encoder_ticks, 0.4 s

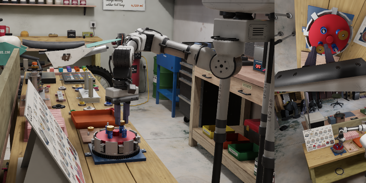R joints 56 102 -92 114 101 -84 135, 689 9 112, 0 0 -100, 98 20 0, 23. Torso joints 673. Base. Camera 1221 1221 511, -43 -88 -22, -90 43 2
2687,3212,1006,3344,3194,1096,3590,23,673,0,0,2048

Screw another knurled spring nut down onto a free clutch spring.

2687,3233,987,3345,3206,1122,3930,38,674,0,0,2048
